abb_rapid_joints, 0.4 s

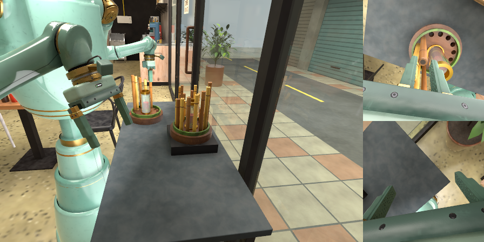R joints 32 42 -40 128 81 -126 98, 416 -216 333, 41 0 -91, 0 -100 0, 110. L joints -41 20 61 119 94 -130 52, 67 555 241, 0 1 -100, 65 -76 -1, 23. Torso joints 496. Base. Camera 721 -545 567, -33 84 -44, 93 38 3
T_ROB_R: MoveAbsJ [32.5,41.9,-39.8,127.9,81.1,-125.9,97.7], vmax, fine, tool0;
T_ROB_R: g_MoveTo 110.0;
T_ROB_L: MoveAbsJ [-41.3,20.0,61.4,118.6,94.3,-130.0,52.3], vmax, fine, tool0;
T_ROB_L: g_MoveTo 23.5;
Set_torso [496.5];
Set_base [0.0,0.0,0.0];

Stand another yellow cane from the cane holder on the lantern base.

T_ROB_R: MoveAbsJ [32.6,41.9,-39.8,127.9,81.3,-126.1,97.8], vmax, fine, tool0;
T_ROB_L: MoveAbsJ [-38.8,33.2,57.4,113.7,101.5,-132.3,61.7], vmax, fine, tool0;
T_ROB_L: g_MoveTo 31.5;
Set_base [-0.2,-0.1,0.0];
